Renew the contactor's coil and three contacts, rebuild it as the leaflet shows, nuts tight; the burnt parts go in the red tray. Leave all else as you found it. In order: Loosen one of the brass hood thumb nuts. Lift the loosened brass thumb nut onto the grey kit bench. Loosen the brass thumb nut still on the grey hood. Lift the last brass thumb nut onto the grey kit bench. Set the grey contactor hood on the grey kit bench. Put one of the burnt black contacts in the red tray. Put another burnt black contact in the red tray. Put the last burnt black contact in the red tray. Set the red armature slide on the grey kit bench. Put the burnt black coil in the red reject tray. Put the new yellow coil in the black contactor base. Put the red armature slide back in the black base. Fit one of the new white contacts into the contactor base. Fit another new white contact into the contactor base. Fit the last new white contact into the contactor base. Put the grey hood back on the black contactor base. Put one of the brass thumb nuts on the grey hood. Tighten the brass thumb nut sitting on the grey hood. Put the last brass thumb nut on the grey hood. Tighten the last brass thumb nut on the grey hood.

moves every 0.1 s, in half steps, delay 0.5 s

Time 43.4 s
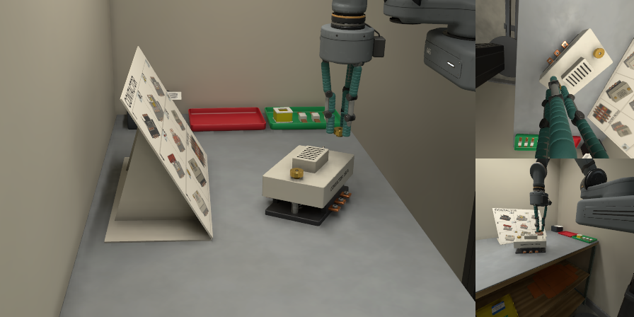C521 R555606572500600500442500418023e573482597

R517582472496606500500
R512586480498606500500
R508582490498598500500
R504572496498584500500
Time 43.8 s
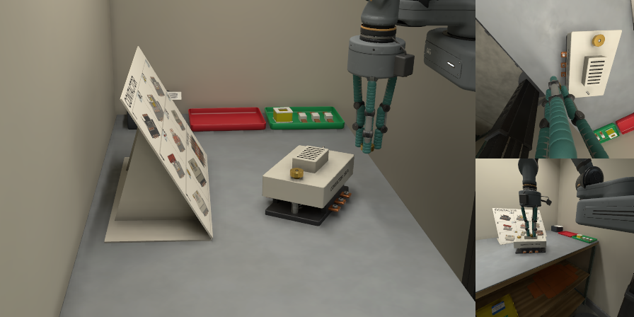C521 R566610557500600501401500485023e578485583

R500554500498550500500
R498536500
R498518500
hold
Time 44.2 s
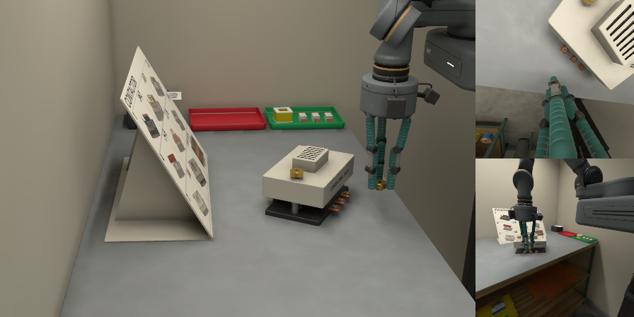C521 R570627550500600501419500559023e577497568

hold
R498504500500500500512
hold
hold
